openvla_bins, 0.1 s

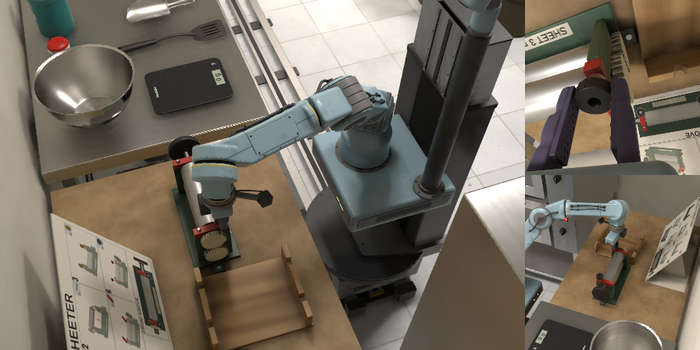R -83 99 1247, 2 61 79, 20 77 -61, 28. Camera 1197, -2 -61 -79

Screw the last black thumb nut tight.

125 128 128 129 156 164 70
